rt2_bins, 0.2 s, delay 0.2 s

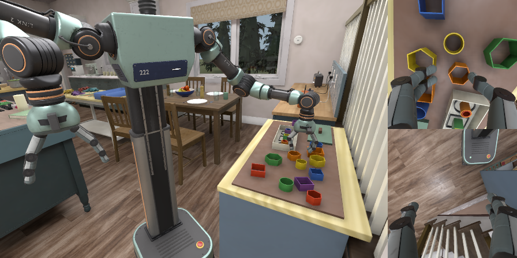R 363 -368 309, 0 0 -100, 0 100 0, 126, tips 0 -75 146, 12 74 147, -12 74 147. L 434 543 83, -1 0 -100, -79 -61 1, 58, tips 0 38 145, 12 -37 147, -12 -37 147. Base. Camera 849 -337 534, -78 51 -36, 56 83 -5

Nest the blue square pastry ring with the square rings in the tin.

0 128 128 128 128 128 128 0 128 128 128 128 128 128 128 128 128 158 108 127 127 129 129 137 128 128 128 128 128 128 128 128 128 128 128 128
